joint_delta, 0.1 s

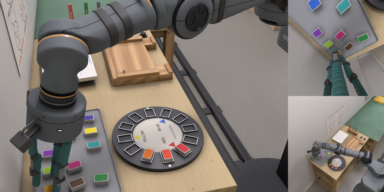R joints 2 -22 82 19 -25 77 84, 780 179 785, 23 2 -97, -97 -8 -24, 33. Torso joints 700. Camera 690 660 1321, -18 -79 -59, -98 22 0

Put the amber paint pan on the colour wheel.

R496504507497502494501500
